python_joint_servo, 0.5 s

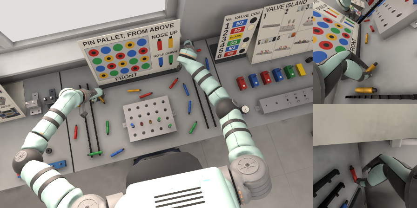R joints 49 22 -30 53 14 -72 36, 656 -305 37, 5 -61 -79, 100 9 -1, 14, tips 13 21 104, 13 58 106, 5 37 62. L joints 54 56 -70 80 114 -45 -33, 513 213 24, 0 0 -100, -44 90 0, 2, tips 13 -28 104, 13 -49 106, 6 -37 55. Torso joints 326. Base. Camera 145 22 1088, 25 -6 -97, -24 -97 0
right.servo_j([0.858, 0.386, -0.523, 0.919, 0.253, -1.265, 0.630])
right.gripper.move(0.014)
right.move_thumb(0.013, 0.021, 0.104)
right.move_index(0.013, 0.058, 0.106)
right.move_middle(0.005, 0.037, 0.062)
left.servo_j([0.946, 0.973, -1.215, 1.402, 1.995, -0.792, -0.570])
left.gripper.move(0.002)
left.move_thumb(0.013, -0.028, 0.104)
left.move_index(0.013, -0.049, 0.106)
left.move_middle(0.006, -0.037, 0.055)
torso.move(0.326)
base.move(0.000, 0.000, 0.000)

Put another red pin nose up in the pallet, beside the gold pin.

right.servo_j([0.863, 0.362, -0.556, 0.826, 0.195, -1.173, 0.657])
right.gripper.move(0.010)
right.move_thumb(0.013, 0.024, 0.104)
right.move_index(0.013, 0.053, 0.105)
right.move_middle(0.005, 0.036, 0.062)
left.servo_j([0.928, 0.956, -1.211, 1.379, 1.992, -0.782, -0.594])
left.gripper.move(0.001)
left.move_thumb(0.013, -0.032, 0.103)
left.move_index(0.014, -0.045, 0.105)
